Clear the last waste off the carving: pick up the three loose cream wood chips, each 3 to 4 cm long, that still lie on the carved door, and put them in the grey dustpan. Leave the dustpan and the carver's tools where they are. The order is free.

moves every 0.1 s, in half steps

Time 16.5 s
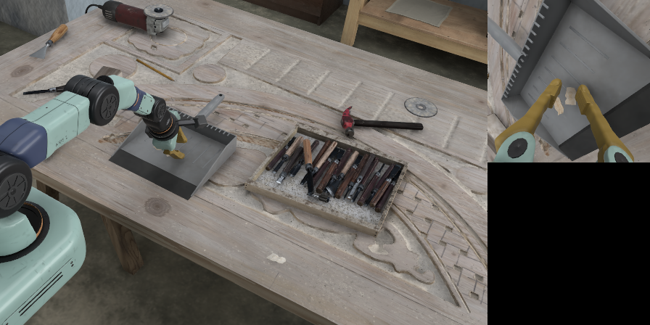C543 R475703476521587545491547412026e446623413

R540456451490508497500
R559460429488510497487
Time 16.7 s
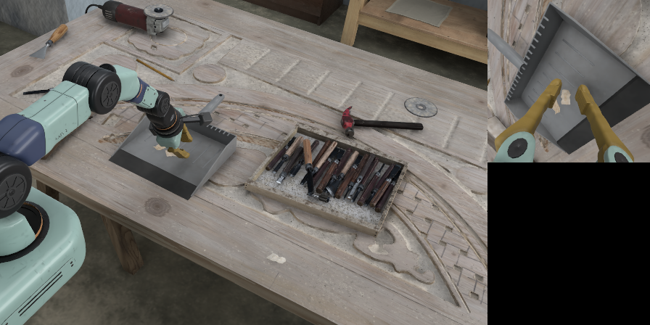C543 R480698471523588541489544411026e448616412

R571470416488512497500
R574480412488512497500
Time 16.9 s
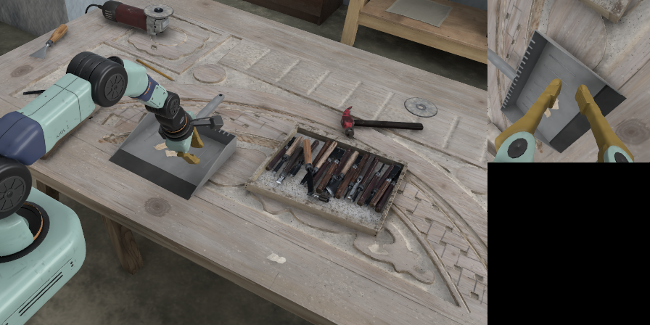C543 R488695462525589537485541410026e452609409

R574488410486512496500
R577492409486512496500
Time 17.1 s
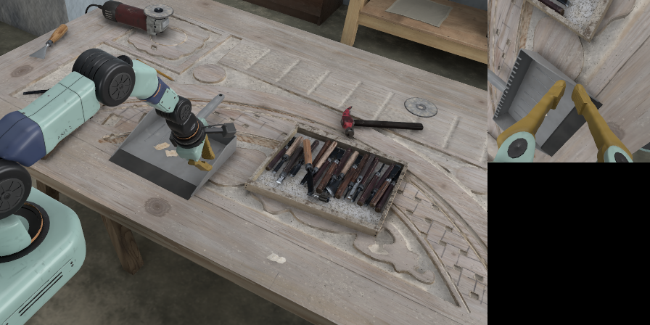C543 R495694452527591532482537409013e455606405

R577498409486512496500
R577500409486512496500
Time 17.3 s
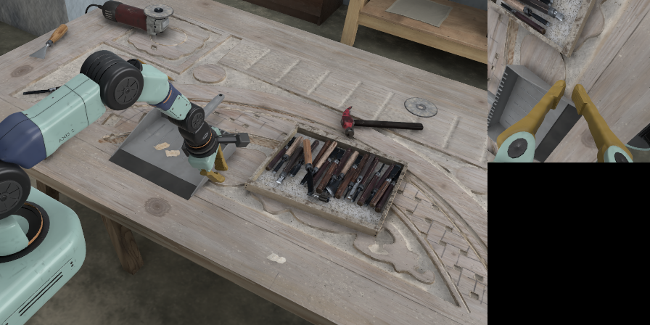C543 R503694443530592527479534408013e459604402

R577502409486512496500
R577506409486512496500
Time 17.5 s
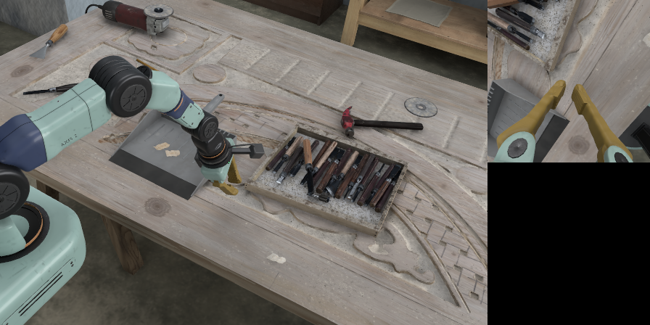C543 R511694434531592522475530408013e463604398

R577508409486512496500
R577512409486512496500
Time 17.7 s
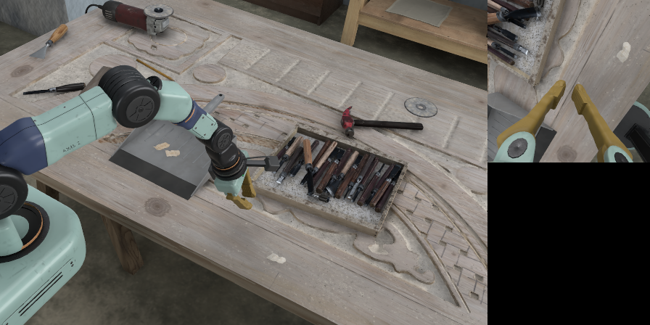C543 R519695424533593517472526408013e467606394

R575514408486512496500
R575520408486512496500
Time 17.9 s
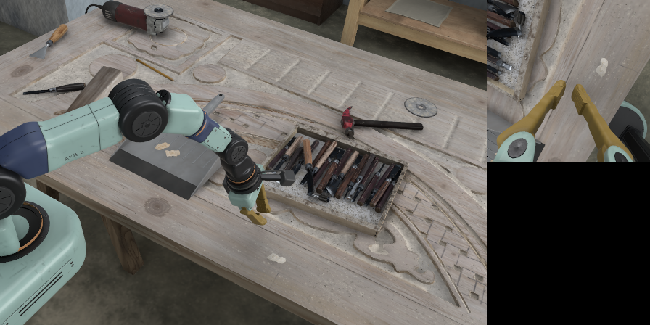C543 R526696415534593511468523408013e470609390

R569524415486512496500
R562530424486512496500
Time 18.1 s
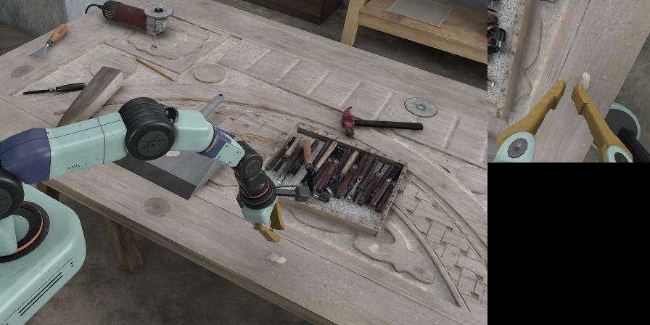C543 R533699406535593506465519408013e473614386

R544530446486510496500
R525528468490508497500
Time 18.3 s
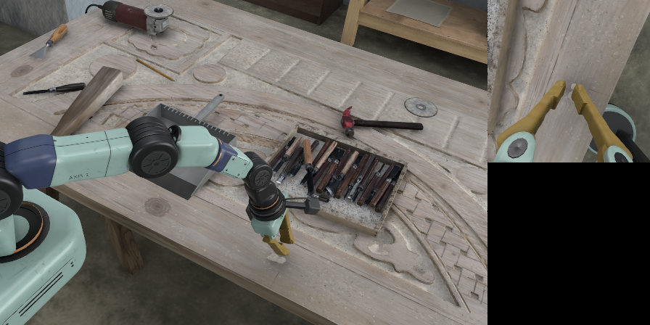C543 R537702401536593501462516409013e475621384

R512516487495506496500
hold
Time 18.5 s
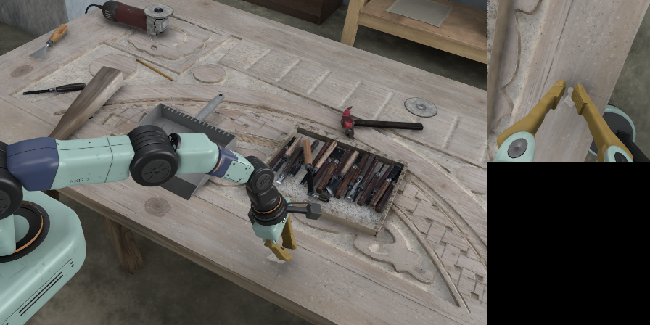C543 R538704400537593499460515409013e475625383

hold
R500502500
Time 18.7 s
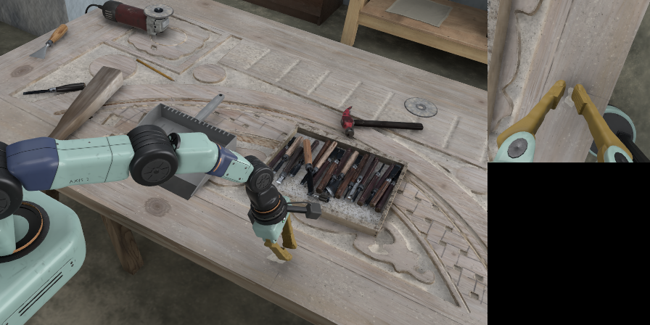C543 R538704400537593499460515409013e475625384

hold
hold
hold
